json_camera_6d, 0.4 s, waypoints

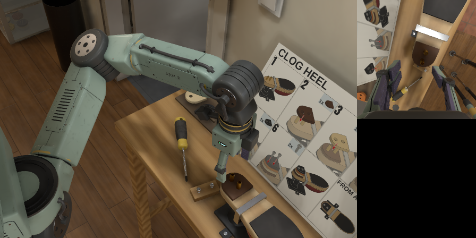R 116 97 890, 5 63 78, -60 64 -48, 67. Base. Camera 1691, 0 -66 -75
{"arm": {"position": [0.116, 0.097, 0.890], "rotation": [0.800, 0.439, -0.410, -0.598, 0.644, -0.477], "gripper": 0.067}, "base": [0.000, 0.000, 0.000]}

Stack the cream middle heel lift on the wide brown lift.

{"arm": {"position": [0.086, 0.058, 0.937], "rotation": [0.989, -0.053, -0.140, -0.036, 0.825, -0.565], "gripper": 0.067}, "base": [0.000, 0.000, -0.001]}
